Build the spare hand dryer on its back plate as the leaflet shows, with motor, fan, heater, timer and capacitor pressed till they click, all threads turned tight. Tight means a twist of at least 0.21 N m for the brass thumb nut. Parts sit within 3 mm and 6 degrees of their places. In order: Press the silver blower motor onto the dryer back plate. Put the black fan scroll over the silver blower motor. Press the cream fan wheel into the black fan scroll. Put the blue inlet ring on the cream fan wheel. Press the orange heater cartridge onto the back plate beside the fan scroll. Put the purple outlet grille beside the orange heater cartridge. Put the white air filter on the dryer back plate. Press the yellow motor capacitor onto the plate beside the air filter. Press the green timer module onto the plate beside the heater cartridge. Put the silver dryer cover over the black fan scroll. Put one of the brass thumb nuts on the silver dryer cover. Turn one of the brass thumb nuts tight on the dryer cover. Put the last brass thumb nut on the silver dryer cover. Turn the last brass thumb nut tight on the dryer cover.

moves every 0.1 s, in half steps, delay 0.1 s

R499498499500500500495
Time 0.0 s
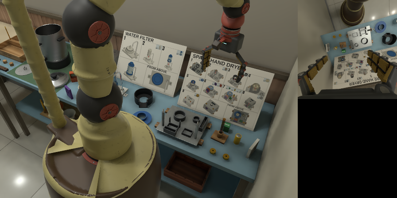C542 R571645449499600500425500566132e500515401

R487502504500496500500
R467512511501490499485
R444522521501484499500
R425532527500478500474
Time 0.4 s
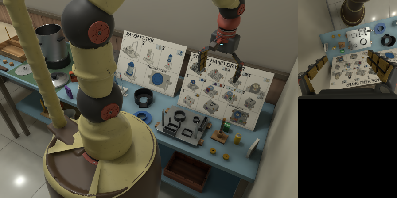C542 R565648451500600500421500561129e498515401

R412536533500474500500
R407540534500472500473
R409540536501470499500
R407542534501470501480
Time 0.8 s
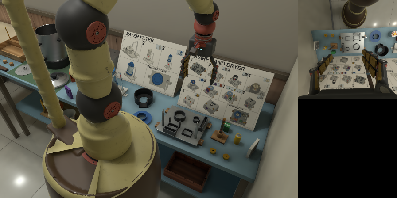C542 R546657459501600499410501544096e492515405

R407540534501472501500
R410540535501472501488
R409540533503472503500
R407540534503472503489
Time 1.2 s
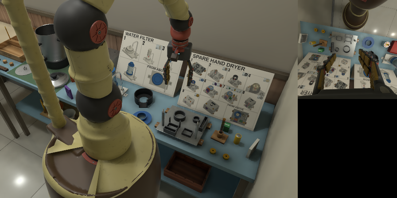C542 R529665466501600499404501527079e489517409

R407540534503470503500
R407540534501470501497
R409542533501472501500
R410542535503472503500
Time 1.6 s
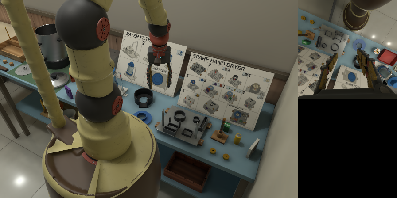C542 R509674474501600499400501505070e484520416

R410540535503470503500
R407540534501470501500
R407540534501472501500
R407540534503472503500
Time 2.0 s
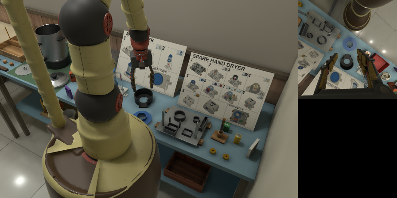C542 R487685482501600499402501482070e476526429

R409540536501472504500
R409540536501472504500
R410542535503472503500
R412542533501472501500
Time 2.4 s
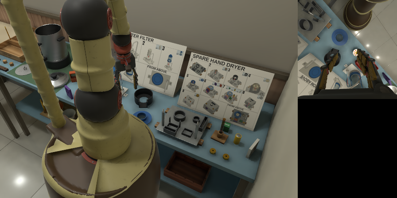C542 R468694490501600499408500462070e467533439

R426548528501476501500
R449556518503484503500
R474558507503492503500
R493554501
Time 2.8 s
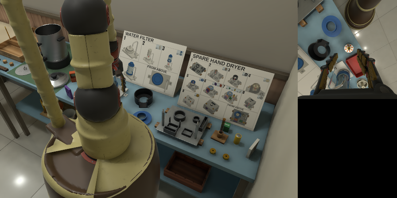C542 R456705494501600499413500450070e461540447

R500542500
R500528497
R500512497
hold
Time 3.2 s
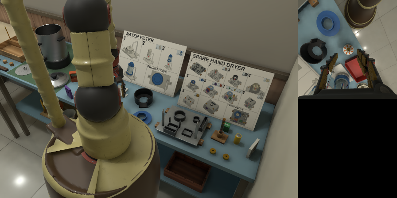C542 R456713495500600500413500450070e460548453

hold
hold
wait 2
R500494497
hold
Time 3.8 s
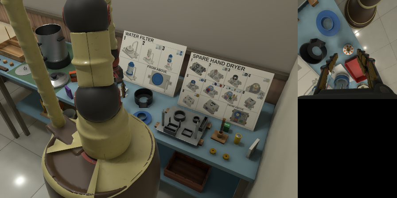C542 R456713495500600500413500450070e460548453

hold
hold
R498510491500498500500
R496526487
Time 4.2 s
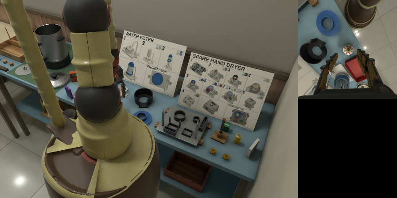C542 R456713495500600500413500450070e460548453

R496532487
R499526493
R500518494
R500514494
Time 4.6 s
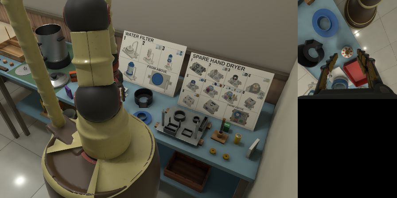C542 R455719493500600500414500449070e459552455

R500504497500500500500
hold
R500496497
hold
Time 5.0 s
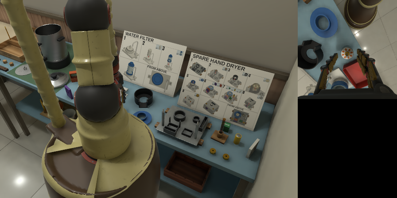C542 R455722493500600500414500449070e459554457

hold
hold
R500500497
R500504500
R500506500
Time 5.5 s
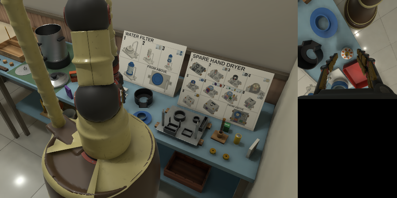C542 R455722493500600500414500449070e459555457

R500508497
R500508497
R500508497
R499508499
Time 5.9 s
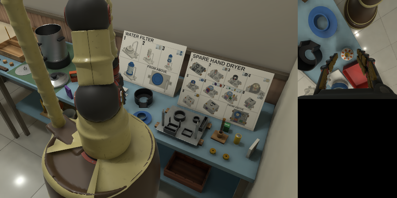C542 R455725493500600499414500449070e459557458

R500508497
R500508497
R500508497
R500506497
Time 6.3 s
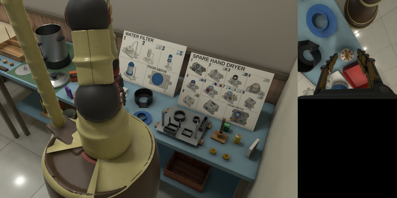C542 R455727493500600500414500449070e459559460

hold
hold
R500496497503500500470
hold
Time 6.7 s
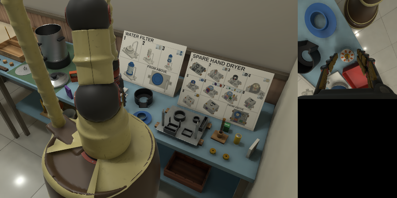C542 R455728493500600500414500449070e459559460

R500496497500500500500
hold
R500498497
hold
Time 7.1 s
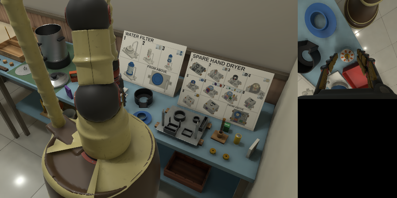C542 R455728493500600500414500449067e459559460

hold
hold
hold
hold
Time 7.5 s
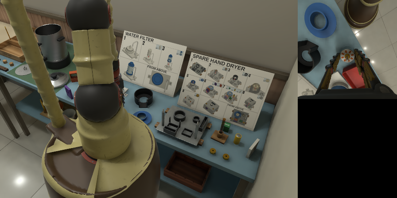C542 R455728493500600500414500449051e459559460

hold
hold
hold
hold
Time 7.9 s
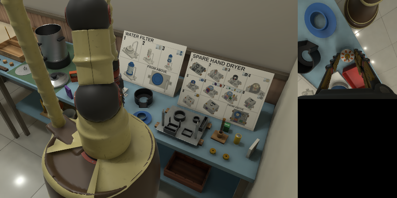C542 R455728493500600500414500449050e459559460

R500472497
R502446496
R507422499500502500500
R517416492500506500500
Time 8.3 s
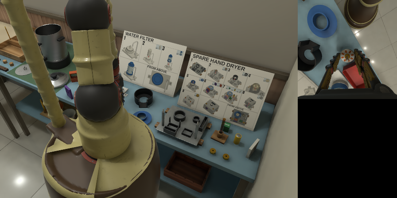C542 R456721493500600500414500449050e459552455

R542432490500516500500
R567454485500526500500
R586472482499532501500
R596480481500534500500
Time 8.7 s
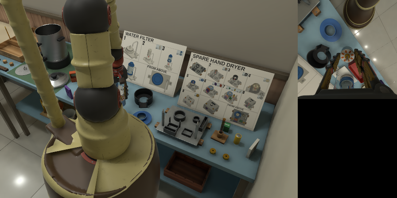C542 R466709491499600501408500462050e468543448

R600486477499536499500
R600484477500536497500
R599484476500536497500
R599484476500536497500
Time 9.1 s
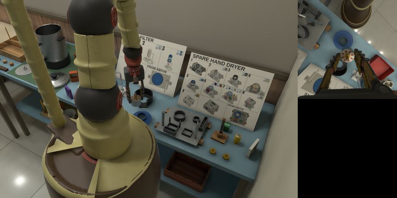C542 R487707487499600500401499487050e481541445

R600484477500538497500
R600484477499538499500
R600484477499536499500
R600484477500536497500
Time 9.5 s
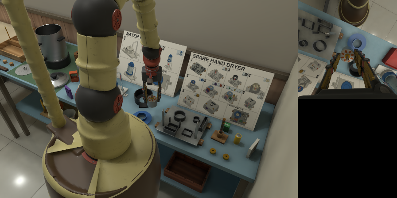C542 R506705483499600500401499511050e491540441

R600484477500536497500
R598486477500536497500
R589492480500532497500
R573502483499526499500
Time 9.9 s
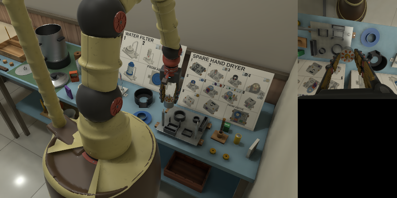C542 R529702478499600500408499540050e504540436

R549518489500518500500
R524534494501510499500
R509540498
R500536497
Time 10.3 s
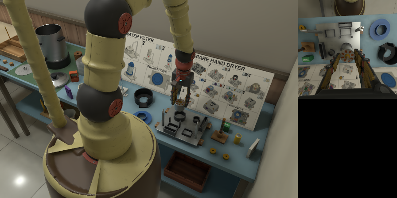C542 R538707477499600500413499550050e510544437

R500524497
R499512496
R500502497
R500498497
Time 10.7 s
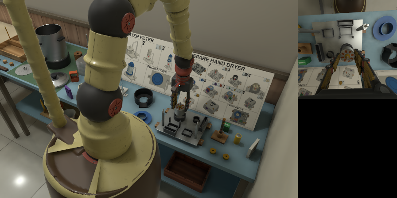C542 R538714476500600500413500550050e512549440

hold
hold
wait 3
R502496496
R503500495
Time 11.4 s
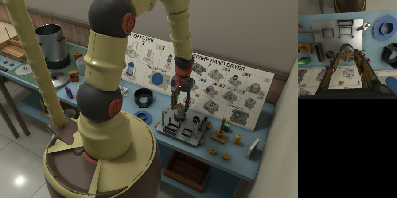C542 R538714476500600500413500550050e512549440

R503504495
R502506496
R500506497
R500506497
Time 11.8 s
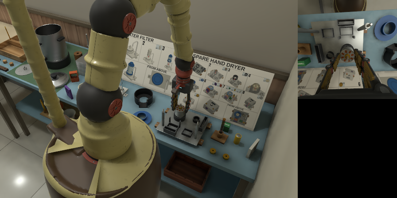C542 R539716476500600500413500550050e513551440

R499506496
R499506496
R500506497
R500506497
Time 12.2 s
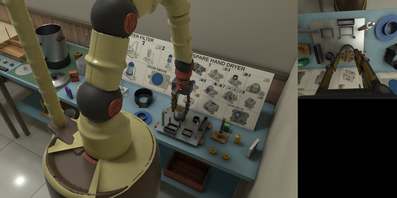C542 R539718476500600500413500550050e513552441

R500508497
R500508497
R500506497
R500504497
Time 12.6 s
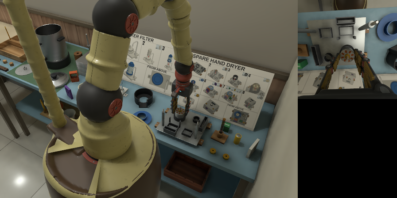C542 R539721476500600500413500550050e514555442

R500506497
R500506497
R499506496
R499512496
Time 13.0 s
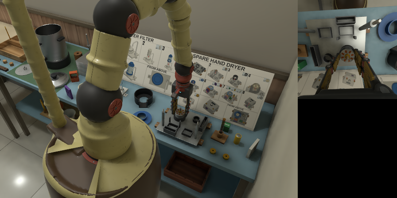C542 R539722476500600500413500550050e515556443

R499516496
R499520496
R499524496
R500496497
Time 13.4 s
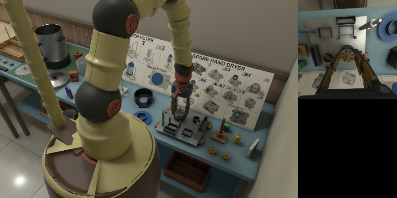C542 R539723476500600500413500550050e515557444

hold
hold
hold
hold
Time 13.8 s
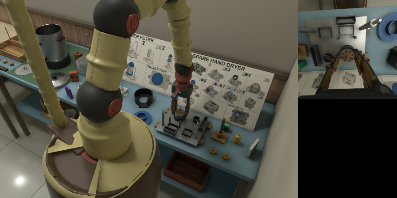C542 R539723476500600500413500550050e515556443

hold
R499494496500500500500
hold
hold
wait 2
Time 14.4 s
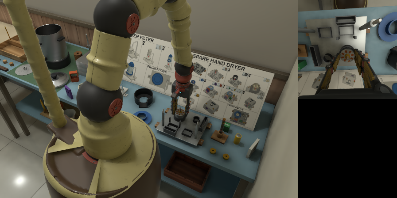C542 R539723476500600500413500550050e515556443

R499494496500500500510
hold
hold
hold
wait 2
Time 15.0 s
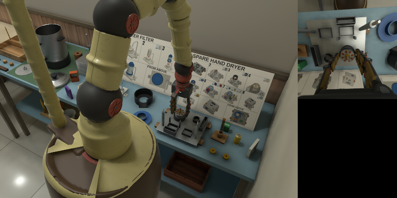C542 R539722476500600500413500550060e515556443

hold
R500498497
hold
hold
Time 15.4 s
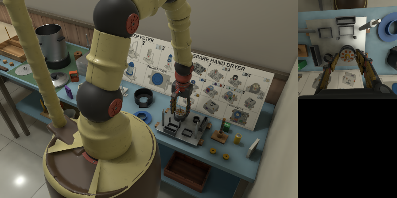C542 R539722476500600500413500550060e515556443

hold
R500472497
R499446499
R499422501
R493416501500498500506
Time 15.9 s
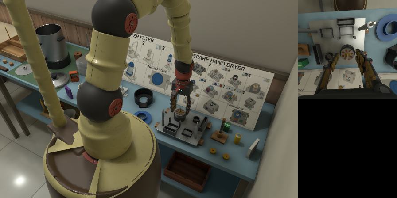C542 R539715476500600500413500550060e511549439

R482426513500494500500
R466446528499490501517
R446474545499484501500
R431494558500480500522
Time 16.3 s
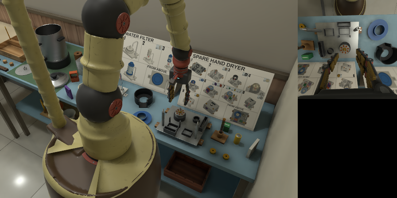C542 R533702480500600500411500545071e504541438

R423508564501478501500
R421510565501478501518
R421510565501478501500
R420510563501476501520
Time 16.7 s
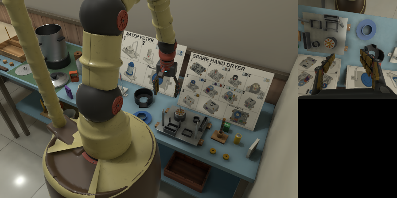C542 R519703493501600500405501532092e497543444

R421510565501476501500
R421512565501478501517
R421514565501478501500
R429518561501478501512
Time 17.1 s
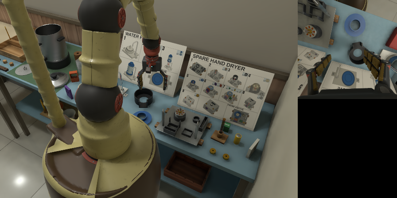C542 R502706507501600499401501516115e487548453

R446532545503484503500
R467546524503490503500
R488552508
R497548500
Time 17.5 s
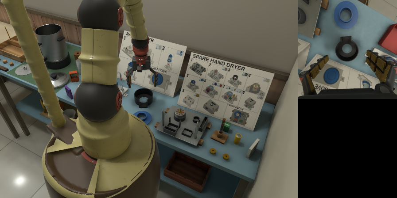C542 R489715518500600499400500503127e481558463

R500534497
R499520496
R500506497
hold
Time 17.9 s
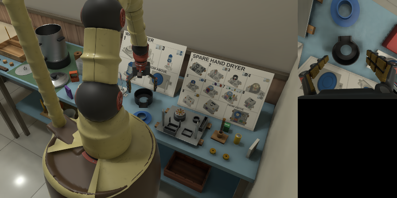C542 R489722518500600500400500503127e481562465

R501496499
hold
hold
R503500497
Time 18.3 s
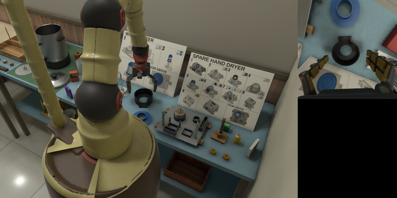C542 R489722518500600500400500503127e481562465

R504504496
R506506495500502500500
R507506496
R507506496
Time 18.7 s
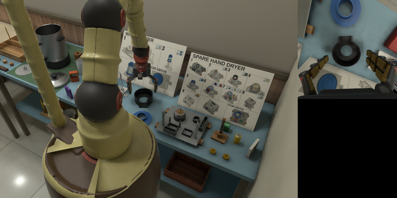C542 R490724518500600500400500504127e482564465

R504508496
R500508497
R499508496
R500506497
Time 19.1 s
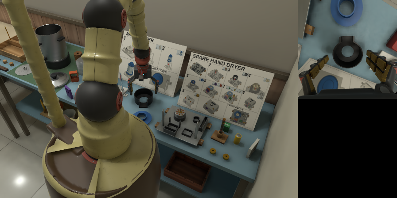C542 R491726518499600500400500504127e482566466

R500508497
R500508497
R500508497
R500508497
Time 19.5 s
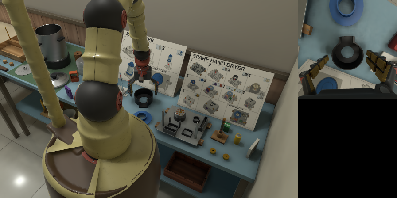C542 R491729518500600500400500504127e482567467

R500508497
R500508497
R500506497
R499504496
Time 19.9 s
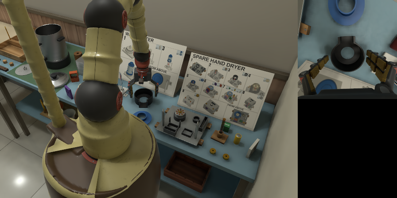C542 R491731518500600500400500504127e483570468

hold
hold
R500496497501500499470
hold
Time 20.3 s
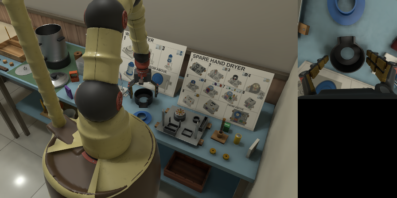C542 R491732518500600500400500504127e483570468

hold
hold
hold
hold
